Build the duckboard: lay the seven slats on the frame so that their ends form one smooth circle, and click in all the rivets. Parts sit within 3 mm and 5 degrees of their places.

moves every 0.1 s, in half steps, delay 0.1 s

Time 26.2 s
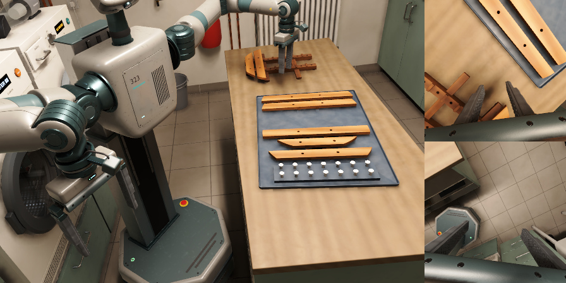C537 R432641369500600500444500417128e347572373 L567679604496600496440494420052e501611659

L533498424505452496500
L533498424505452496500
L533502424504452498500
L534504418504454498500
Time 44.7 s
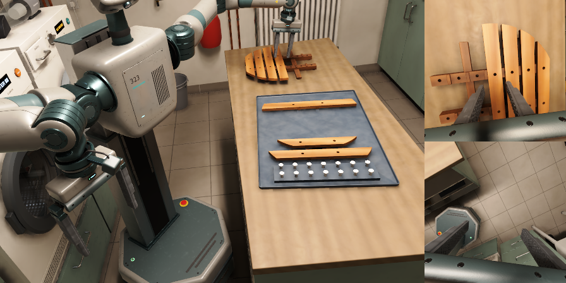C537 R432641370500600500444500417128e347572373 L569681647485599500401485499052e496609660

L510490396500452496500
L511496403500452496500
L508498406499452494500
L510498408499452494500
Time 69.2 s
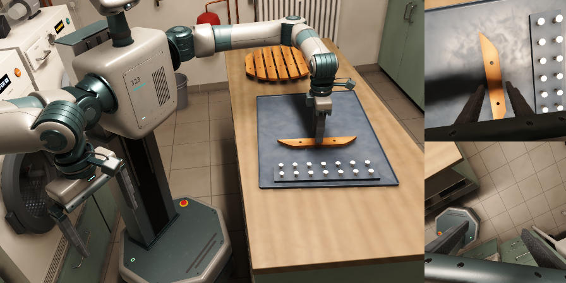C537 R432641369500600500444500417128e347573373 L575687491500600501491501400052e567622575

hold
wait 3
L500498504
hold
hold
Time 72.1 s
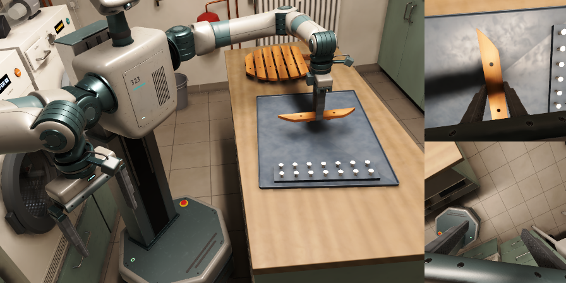C537 R432641369500600500444500417128e347573373 L579677511500600500501500400039e563617592

L522498639504458500500e454492601
L522498636504454500500e451492594
L522498636506454501500e450492589
L522498636506452501500
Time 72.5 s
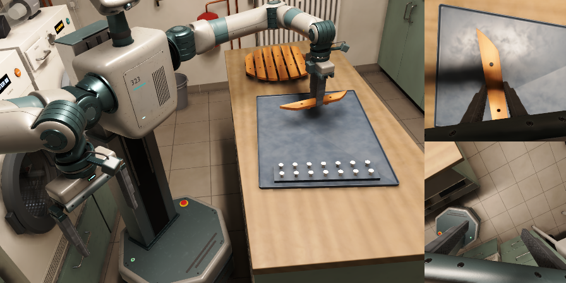C537 R432641369500600500444500417128e347573373 L583677534499600502525502403039e555617610

L523498634505452503500
L523498634503452502500
L523498634503454502500
L522498636506454501500
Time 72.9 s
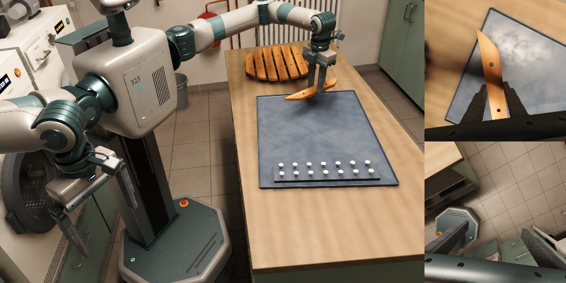C537 R432641369500600500444500417128e347573373 L588677556497600504551505414039e546616624

L520498635505454503500
L521498633505454503500
L521498633503454502500
L521498633503452502500
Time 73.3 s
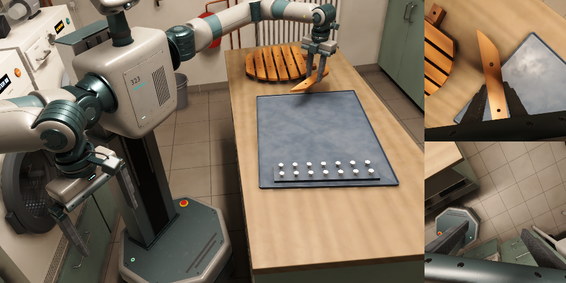C537 R432641370500600500444500417128e347573373 L591677576494600505569508428039e537616634

L521498633505452503500
L521498633505452503500
L522498631505454503500
L522496631503454502500
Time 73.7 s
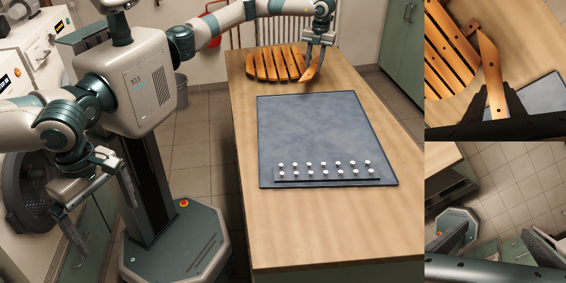C537 R432641370500600500444500417128e347573373 L596678600490599505587511453039e530615641

L521496633502454504500
L520498635502454504500
L520500635502458504500
L522502636503464502500
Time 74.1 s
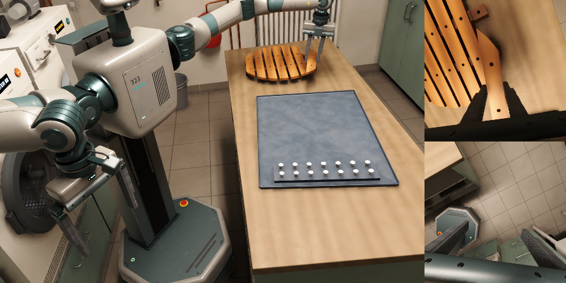C537 R432641370500600500444500417128e347573373 L600678622486599502596514478039e527615643

L523506634503470502500
L523514630502478501500
L521524619503486499500
L516532592
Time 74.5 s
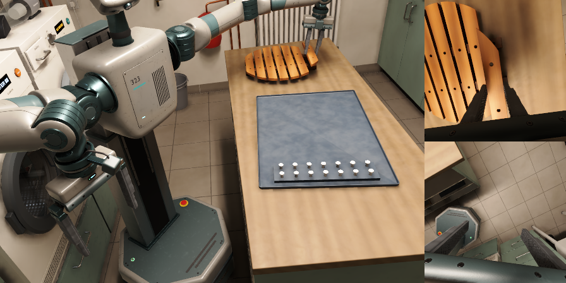C537 R432641370500600500444500417128e347573373 L604679644484599499599516494039e529615642

L510534560
L505526529
hold
hold
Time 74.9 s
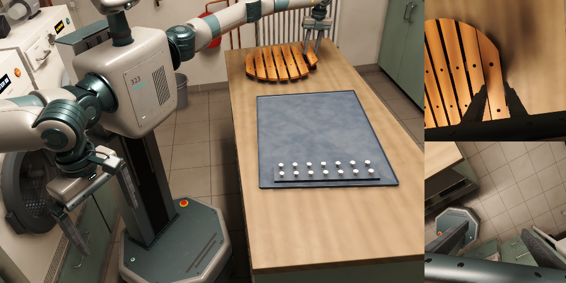C537 R432641370500600500444500417128e347573373 L606684654484599500599516497039e532617639

hold
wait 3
L496496495
hold
hold
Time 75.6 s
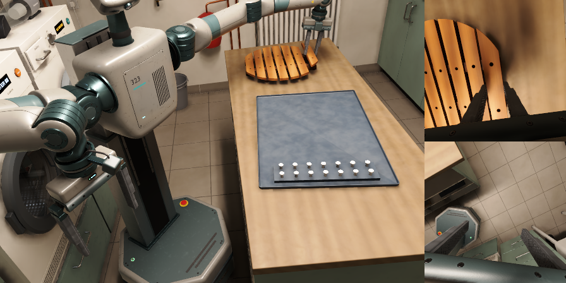C537 R432641370500600500444500417128e347572373 L606685654485599501599515496039e533617639

hold
hold
L497508501
L497518501499500502500
L497524501
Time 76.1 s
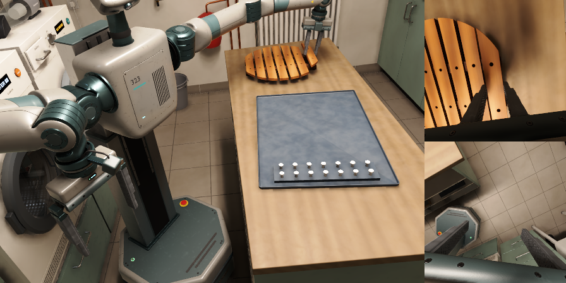C537 R432641370500600500444500417128e347572373 L606685654485599501599515496039e532617639

L498522499
L498514499
L498506499
hold
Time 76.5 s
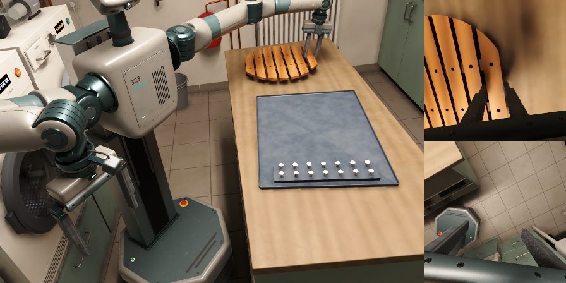C537 R432641370500600500444500417128e347572373 L606689654484599500599516496039e533618638

L497498501
hold
hold
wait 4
L496496500500500500510
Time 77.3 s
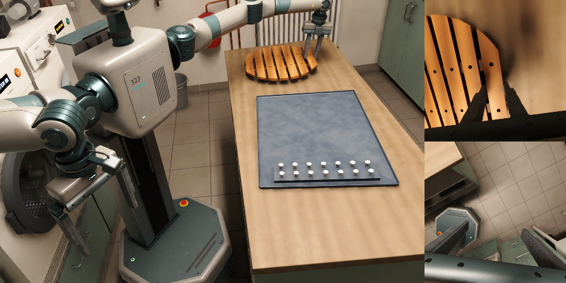C537 R432641370500600500444500417128e347572373 L606690654484599500599516496039e533618638

L496496500500500500508
hold
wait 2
L496494500
L493494500
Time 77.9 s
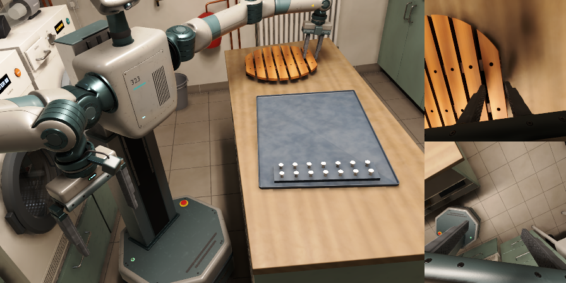C537 R432641370500600500444500417128e347572373 L606690654484599500599516496047e533618638

L487494502
L486496500
hold
L492484497
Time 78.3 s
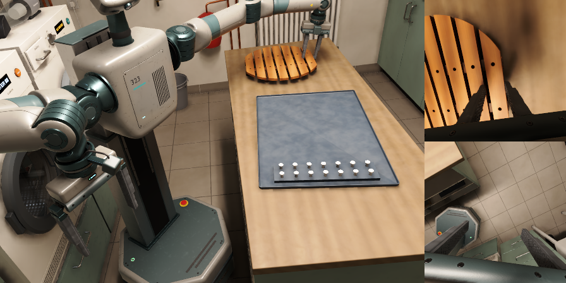C537 R432641370500600500444500417128e347572373 L605690654484599500599516496047e532617639

L493460496
L486442473500500500480
L477436439501502498500
L464446402501506498500
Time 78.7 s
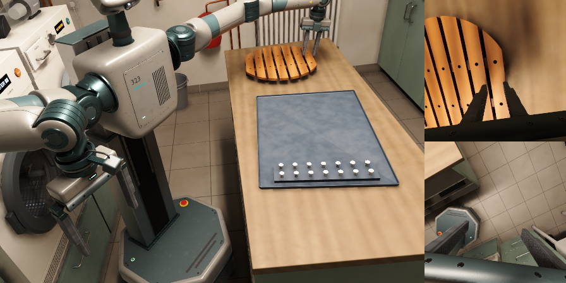C537 R432641370500600500444500417128e347572373 L603684652484599500599516496028e530616641

L457464379498510499500
L453480367498514499500
L451492362498516499500
L451496362498522499500
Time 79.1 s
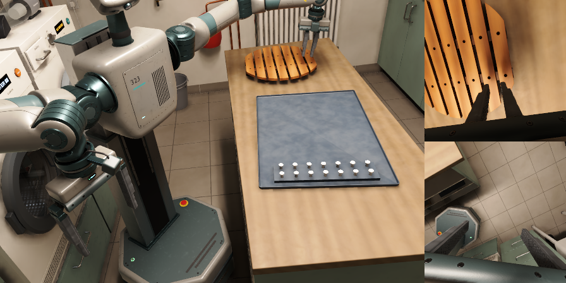C537 R432641370500600500444500417128e347572373 L597678633486599502598515490028e523614646

L451498362497526498500
L450498361497528498500
L450498361497530498500
L451498362497530498500
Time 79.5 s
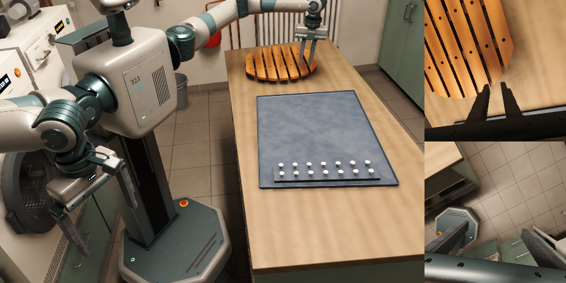C537 R432641370500600500444500417128e347572373 L590678614488599504597513478028e522613647

L453500360497532498500
L453500360497532498500
L453500360497532498500
L451498362497532498500
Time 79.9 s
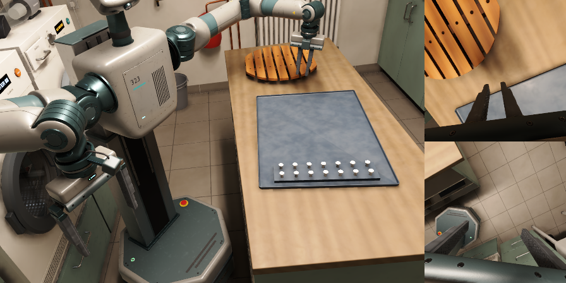C537 R432641370500600500444500417128e347572373 L581678588491599505591511460028e526614644

L451498362495532497500e558514451
L451498362495530497500e563512445
L453500363497530498500e569512434
L453498363497530498500e572512425
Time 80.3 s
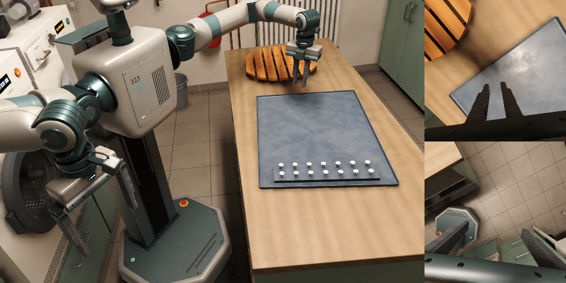C537 R432641369500600500444500417128e347572373 L574678565494600505582508444028e535617637

L453498363497532498500
L453498363497532498500
L450498363497532498500
L450498363496532500500
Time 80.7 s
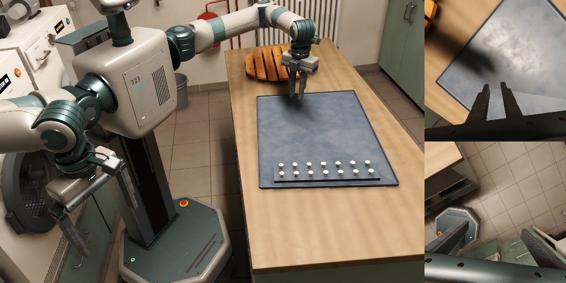C537 R432641369500600500444500417128e347572373 L566678543496600505571506430028e547619623

L451498362494530499500
L453498363494530499500e561510378
L453498363495530497500e557508370
L452498365497532498500e552504367
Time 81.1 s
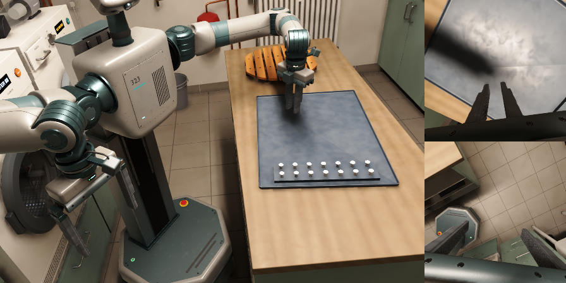C537 R432641369500600500444500417128e347572373 L558678520498600503557504418028e558622604

L450500363497532498500
L453498363496530500500
L453498363496526500500
L452502365496522500500
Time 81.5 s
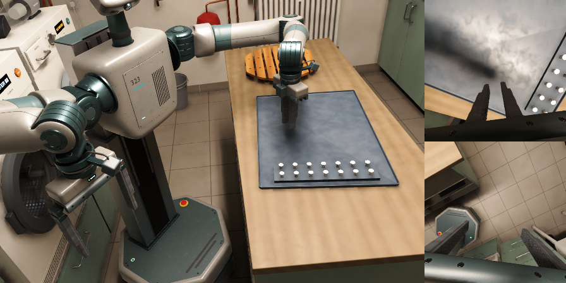C537 R432641369500600500444500417128e347573373 L550678497499600502542502409028e566622581

L452506365497518498500
L452514369497514498500
L455526376497510498500
L463538397
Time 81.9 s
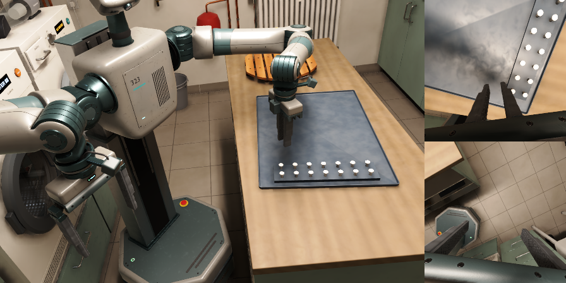C537 R432641369500600500444500417128e347573373 L543679474500600501532501405028e568624557

L475546430
L487540464
hold
L498508499497500501500
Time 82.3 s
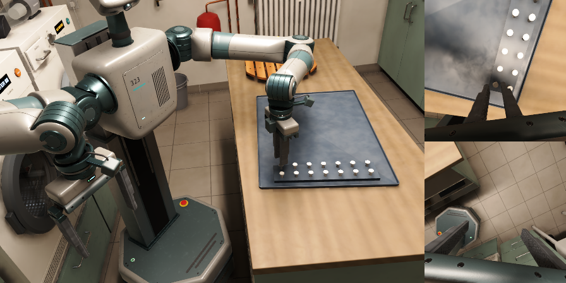C537 R432641369500600500444500417128e347573373 L538686463500600501531501405028e566629542

hold
hold
hold
L499500502
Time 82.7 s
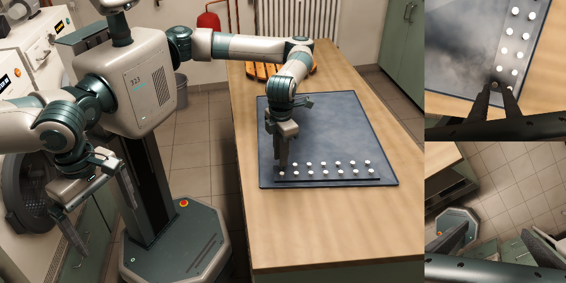C537 R432641369500600500444500417128e347573373 L538687462500600500531500405028e566630542

L501500503
L501502503
Le502492501
L500500504
hold
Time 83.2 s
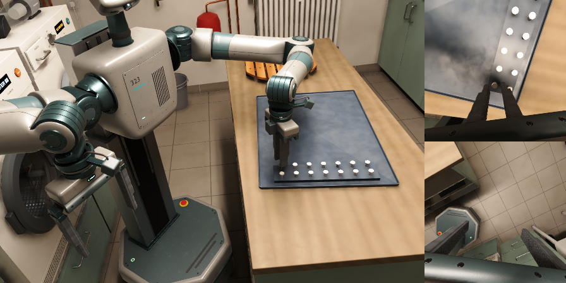C537 R432641369500600500444500417128e347573373 L538687462500600500531500405028e566630542

hold
hold
L501518503500502500500
L500534504
